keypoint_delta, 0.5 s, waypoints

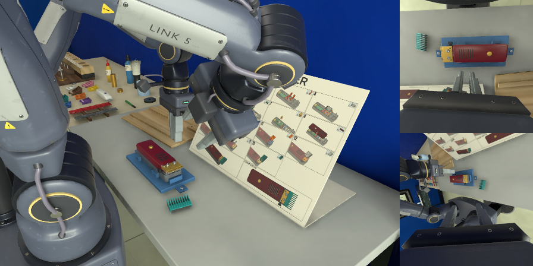R -11 228 482, -40 71 58, 40 71 -58, 46. L -73 371 746, -5 100 -6, -47 3 88, 14. Base. Camera 469, -1 44 90, 100 3 0

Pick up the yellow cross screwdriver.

R500500500500500501500500501 L518503643449494477506491451 B500500500
